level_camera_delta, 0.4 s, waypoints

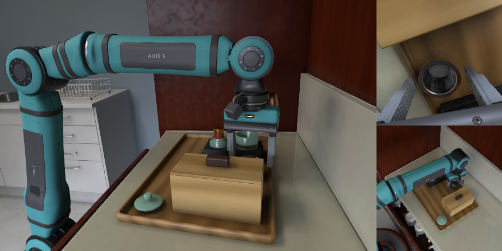R 128 253 527, 0 100 0, -91 0 41, 75. Camera 311, -2 30 95, 100 6 0

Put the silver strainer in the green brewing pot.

R500502500500500500479
